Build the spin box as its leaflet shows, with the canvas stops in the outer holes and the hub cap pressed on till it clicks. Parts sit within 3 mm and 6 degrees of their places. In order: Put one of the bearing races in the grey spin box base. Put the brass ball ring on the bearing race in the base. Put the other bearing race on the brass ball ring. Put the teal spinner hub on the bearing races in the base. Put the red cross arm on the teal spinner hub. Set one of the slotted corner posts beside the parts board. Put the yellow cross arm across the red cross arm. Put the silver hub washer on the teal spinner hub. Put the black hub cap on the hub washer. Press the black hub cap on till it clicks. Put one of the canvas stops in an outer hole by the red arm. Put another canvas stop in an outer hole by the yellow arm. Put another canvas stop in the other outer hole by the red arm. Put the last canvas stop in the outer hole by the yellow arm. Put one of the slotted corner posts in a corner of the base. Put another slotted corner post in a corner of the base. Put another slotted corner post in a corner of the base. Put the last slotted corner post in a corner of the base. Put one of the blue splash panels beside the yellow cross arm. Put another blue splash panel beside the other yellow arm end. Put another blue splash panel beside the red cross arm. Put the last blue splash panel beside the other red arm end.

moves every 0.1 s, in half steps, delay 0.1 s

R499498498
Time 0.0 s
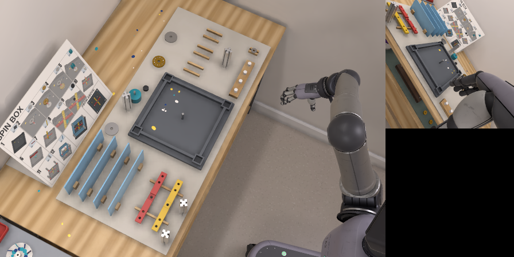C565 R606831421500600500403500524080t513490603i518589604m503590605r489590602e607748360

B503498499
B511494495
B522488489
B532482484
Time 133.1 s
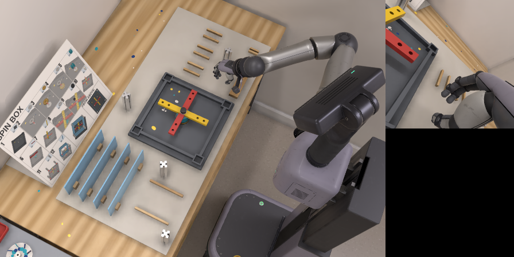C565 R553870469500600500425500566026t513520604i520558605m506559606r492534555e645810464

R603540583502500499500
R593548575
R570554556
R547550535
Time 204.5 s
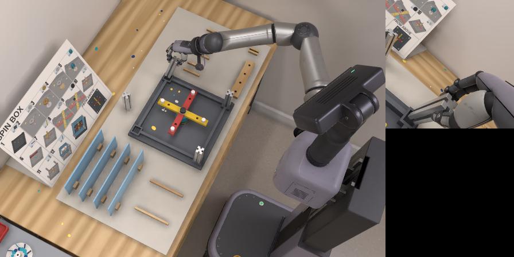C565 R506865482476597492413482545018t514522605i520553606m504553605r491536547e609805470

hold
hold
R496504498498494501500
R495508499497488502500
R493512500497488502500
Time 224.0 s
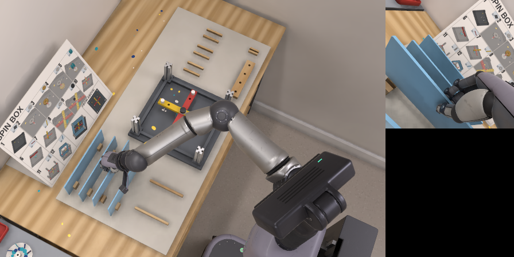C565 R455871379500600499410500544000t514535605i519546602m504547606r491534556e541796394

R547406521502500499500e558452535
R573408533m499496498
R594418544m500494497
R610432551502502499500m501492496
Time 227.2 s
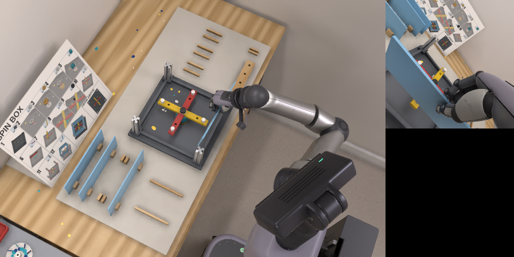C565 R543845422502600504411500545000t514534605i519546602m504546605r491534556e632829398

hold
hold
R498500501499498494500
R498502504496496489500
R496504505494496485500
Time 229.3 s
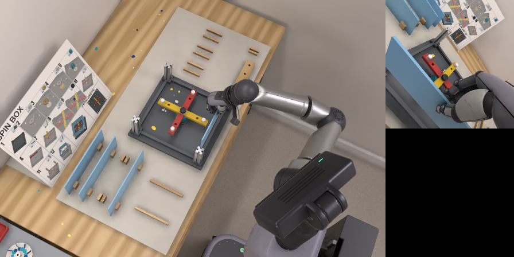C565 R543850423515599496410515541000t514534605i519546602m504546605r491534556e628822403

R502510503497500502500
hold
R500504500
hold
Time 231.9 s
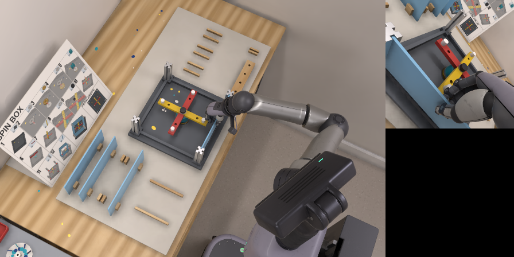C565 R543871424514599494410515542002t514532605i519547603m504547606r491534556e631826399

R495462496t499490499i501510501m500508499
R479450485t499488499i501512502m501510499
R457446470501500502500
R427454448502500503500t499495500i500503501m501504500
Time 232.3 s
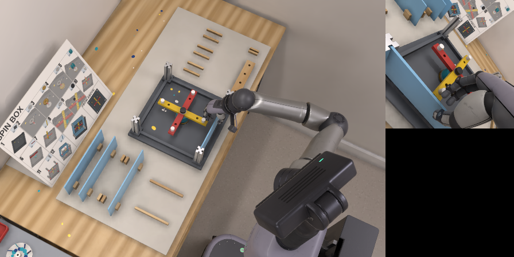C565 R542865423514599494410515542022t513523604i520558604m504556605r491534556e630825400

R403468432503502505500i500499500
R387480420503502505500i500498500
R381490417504502507500i500499501
R380496416
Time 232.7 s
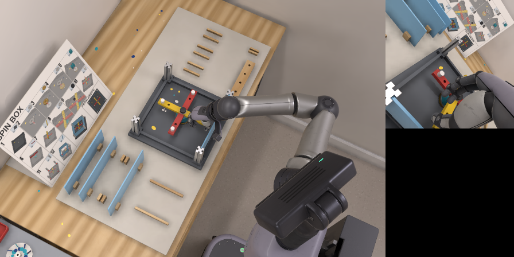C565 R527860413511599495410512543026t513520605i520559605m505558605r491534556e620814408

R380502416502500508500
R381506413502500508500
R381508413502500508500
R380508411502500508500
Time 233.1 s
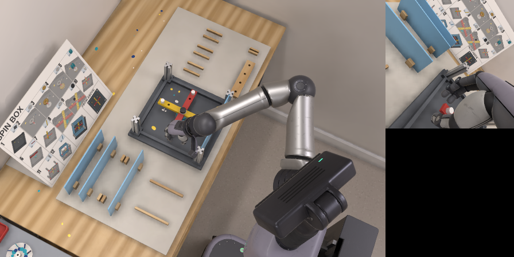C565 R507860400508600498410508544026t513520605i520558606m505558605r491534556e597794414

R378510412502500508500e346470468
R378512412502500508500
R381516413502502508500
R383520414502502508500
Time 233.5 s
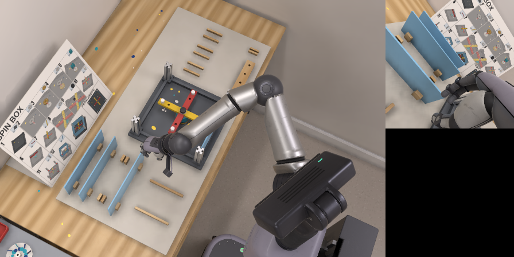C565 R487862386505600499410505544026t513520605i520558606m505558605r491534556e571786409

R392524420502502508500
R413530436
R438532455501500506500
R466522474
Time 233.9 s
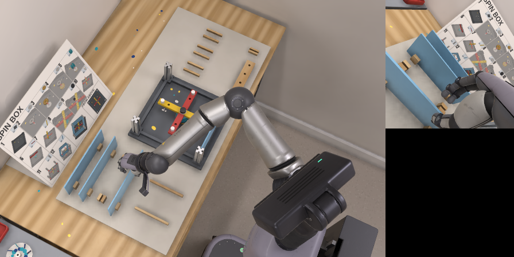C565 R470867374502600500411502545026t513520605i520558606m505558605r491534556e550787399

R486512488
hold
hold
hold
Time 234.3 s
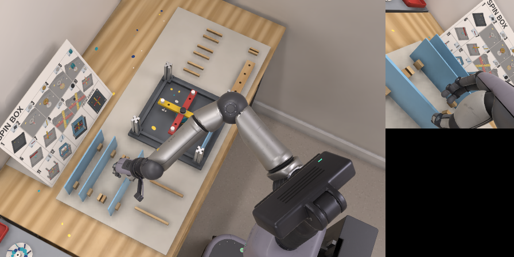C565 R467869372500600500411500545026t513520605i520558606m505558605r491534556e546790396

hold
hold
R502498499
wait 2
R503508501t500503499i500497499
R504518500t500508499i499495499m500497500r500500498e500516504
R504532500t500503499i500498499m500499500r500500499
R502538499t501507498i499497499m500497499r500500499
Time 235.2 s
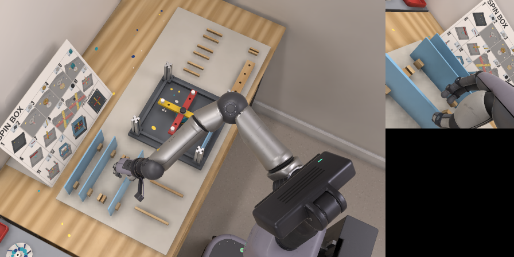C565 R468870372500600500410500545022t513522604i520556605m505558605r491534555e546790397

R500542500t500497501i500502501m500500501r500500501
R501540497
R501532497m500501501
R501520497
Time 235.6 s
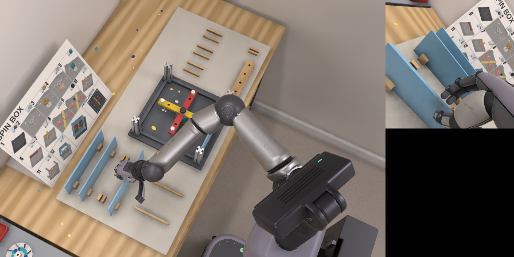C565 R468877373500600500411500545020t513523604i520556605m505557605r491534555e545795397

R502510499
hold
hold
hold
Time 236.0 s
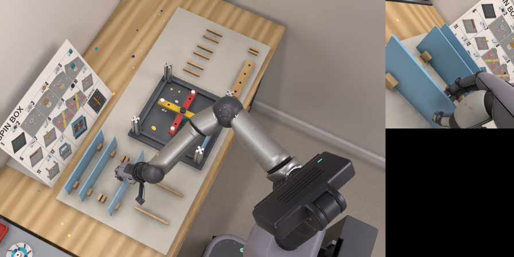C565 R468880373500600500411500545022t513522605i520557606m505557606r491534555e544796396

Rt501507500i498494500m498494500
Rt502515499i498489497m498494501
Rt502515498i499489497m499494501
Rt501510498i499489496m500493499
Rt500506498i499489495
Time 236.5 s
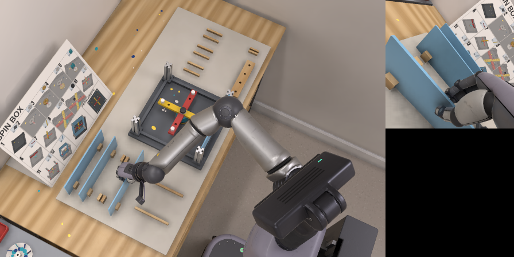C565 R468880373500600500411500545004t514533604i518548604m503552607r491534555e544796396

Rt500509497
Rt500513495i499490495
Rt501517493m500498500
Rt501519492m500497499
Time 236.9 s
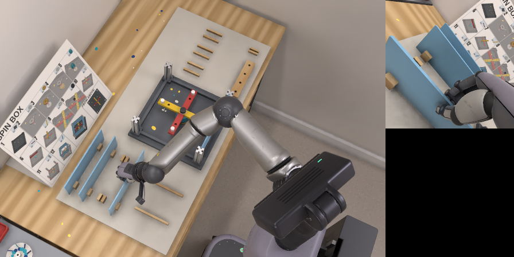C565 R468880373500600500411500545000t514533604i517545603m503547605r491534555e544796396

Ri500490495m500496499
Rt502517493m500494498
hold
hold
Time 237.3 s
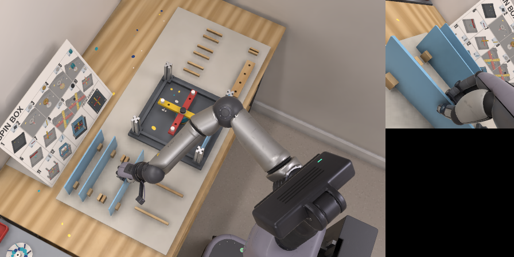C565 R468880373500600500411500545000t513535604i517546603m503547606r491534555e544796396

R501482497
R501464497
R501448497
R500440500
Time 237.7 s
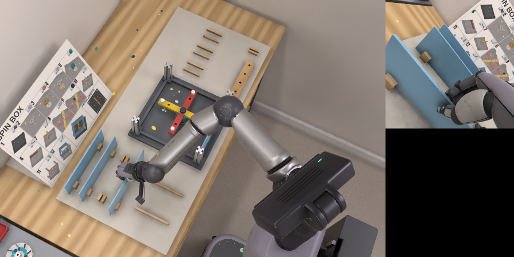C565 R468878373500600500410500545000t513535604i517546603m503547606r491534555e544795397

R503432505
R505426516e533466516
R512418544
R521416574
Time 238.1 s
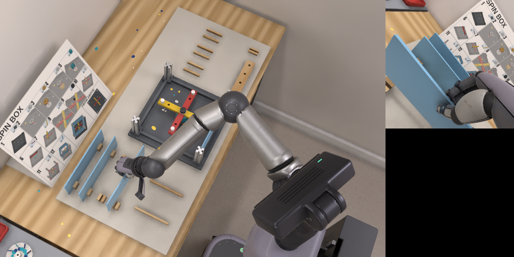C565 R468868374500600500411500545000t513535604i517546603m503546606r491534555e548789398

R525420601502500499500
R529430615
R532440623e578494537
R534446627502500499500e574504535
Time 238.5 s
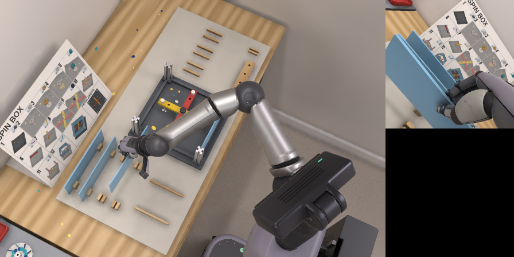C565 R472855388500600501410500545000t513535604i517546603m503546606r491534555e559784403

R533450629e569506529
R534454631503500498500e561510524
R534458631
R535462633
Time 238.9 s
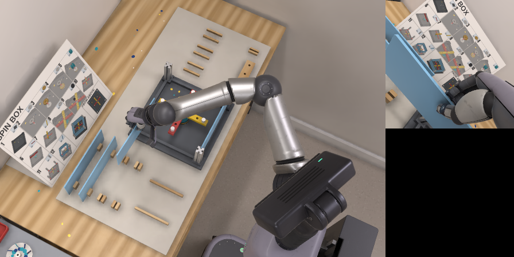C565 R477847409501600501410500545000t514535604i517546603m503546606r491534555e570785408

R533466634
R534472636503500498500
R534484631
R533496625e503532510
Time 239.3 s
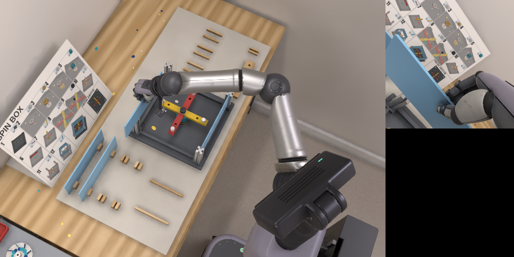C565 R482842432502600502411500545000t514535604i517546603m503546606r491534555e576787411

R525514597e498532508
R518528566
R510524532
R504512511503500501500
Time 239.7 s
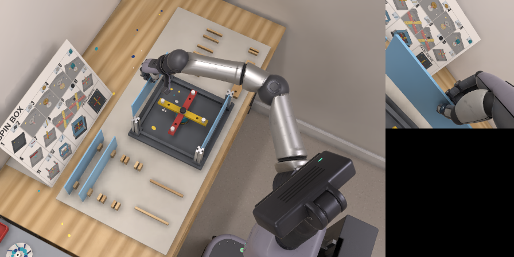C565 R487843450502600503410501545000t514535604i517546603m503546606r491534555e576792412

hold
hold
hold
hold
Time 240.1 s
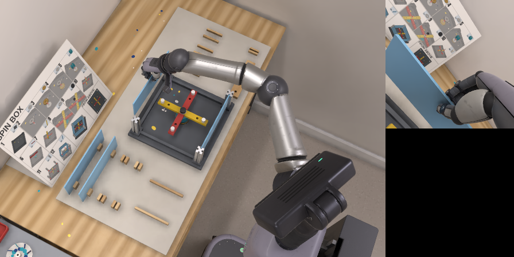C565 R487845451502600504410500545000t514535604i517546603m503546606r491534555e576793412

hold
R500496496
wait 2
R501502497501496497500
R501508497501492495500
R502510499501492495500
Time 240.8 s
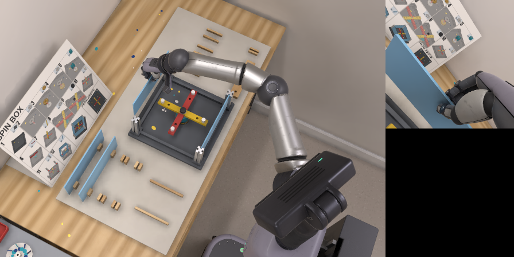C565 R487845451503600504410501544000t514535604i517546603m503546606r491534555e576792412

R502510499
R502510499501498497500
R501510497
R500510496
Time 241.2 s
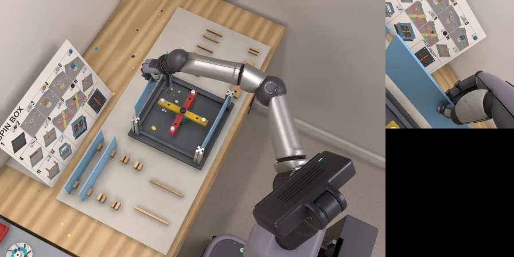C565 R487847451505600504409503541000t514535604i517546603m503546606r491534555e575793412

R499508494
R498506492
R498502492498500501500
R499502494
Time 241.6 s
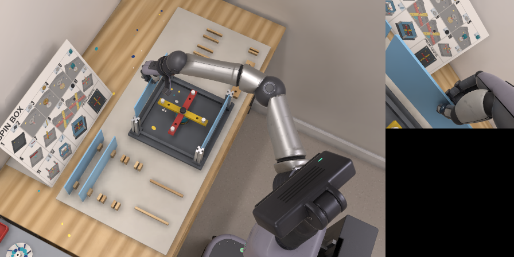C565 R487849451505600504409503541000t514535604i517546603m503546606r491534555e575794412

R501502497497500502500
R502504499497500502500
R503506501495500503500
R504508502
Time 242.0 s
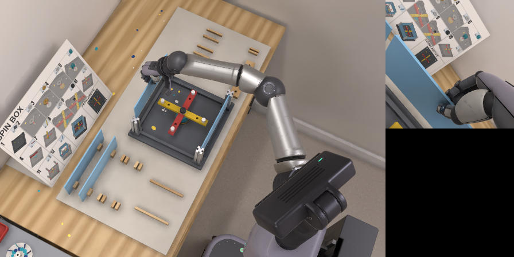C565 R487850451504600503409503541000t514535604i517546603m503546606r491534555e575794412

R505510504497500502500
hold
hold
hold
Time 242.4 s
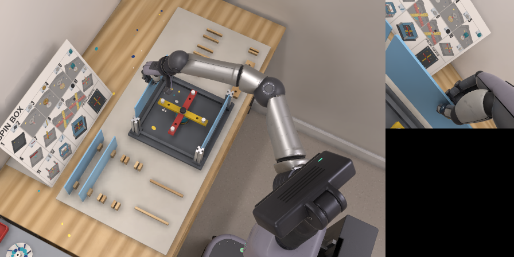C565 R487852452503600500409503541000t514535604i517546603m503546606r491534555e575795412

hold
R501512497
R501528497
R501546497
R502556499
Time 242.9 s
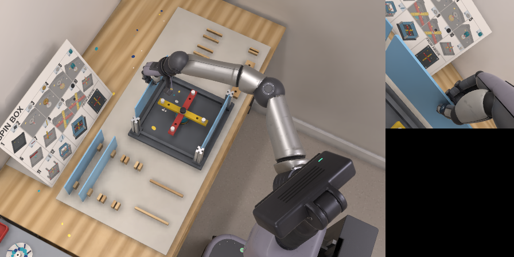C565 R487854452503600500409503541000t514535604i517546603m503546606r491534555e574796412

R502562499
R502564499
R501560497
R501552497501500502500
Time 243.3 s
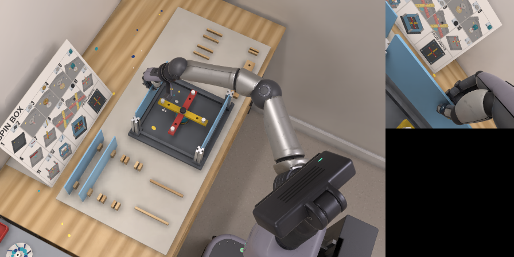C565 R488864452503600500409503541000t514535604i517546603m503546606r491534555e573799413

R501536497
R502522496
hold
hold
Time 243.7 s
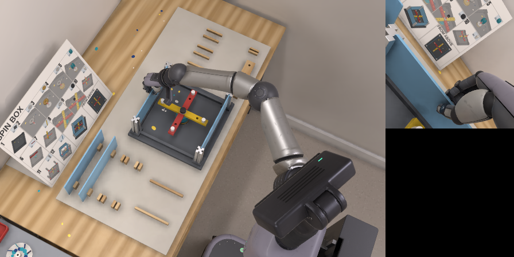C565 R487871452503600501409502541000t514535604i517546603m503546606r491534555e571802412

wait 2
Rt501509497i500495498m500500499
R501496497t501500500i500499500m500499500
R501494497t500499500i500501500m500501500
R501492497t500497500i500502500m500502500
R501484497t500497500i500504500m499504500
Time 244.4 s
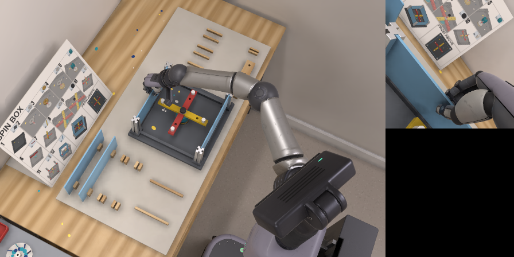C565 R488871452503600501409502541002t514533604i517547604m503547606r491534555e572802412

R501474497t500490500i500510501m500510500
R501456497t499489500i501512501m501510499e513490502
R501444497i502508501m502507499
R501444497i502502501m502503499
